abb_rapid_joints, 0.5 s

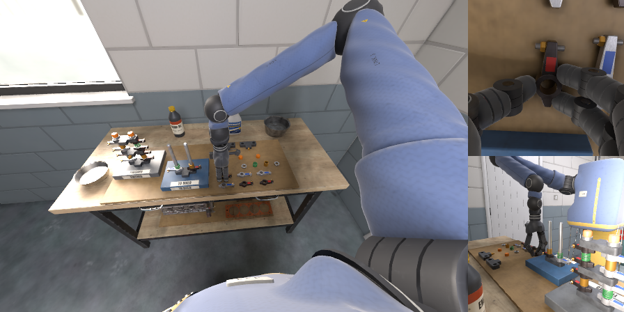R joints 110 28 -123 123 -61 3 10, 612 -95 35, 0 1 -100, -99 17 0, 16, tips 0 -20 176, 15 19 178, -15 17 178. Torso joints 698. Base. Head -15 45. Camera 135 -26 655, 67 -18 -72, -26 -97 0
MoveAbsJ [109.9,27.5,-123.0,122.6,-60.9,2.8,10.4], vmax, fine, tool0;
g_MoveTo 16.0;
Set_thumb [0.0,-20.4,175.8];
Set_index [15.2,19.2,177.7];
Set_middle [-15.2,16.9,177.6];
Set_torso [697.8];
Set_base [0.0,0.0,0.0];
Set_head [-15.1,45.4];

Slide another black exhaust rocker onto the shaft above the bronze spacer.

MoveAbsJ [116.7,26.9,-119.2,123.4,-63.4,11.0,12.7], vmax, fine, tool0;
g_MoveTo 1.2;
Set_thumb [0.0,-9.7,172.1];
Set_index [15.2,11.0,174.5];
Set_middle [-15.2,8.5,174.9];
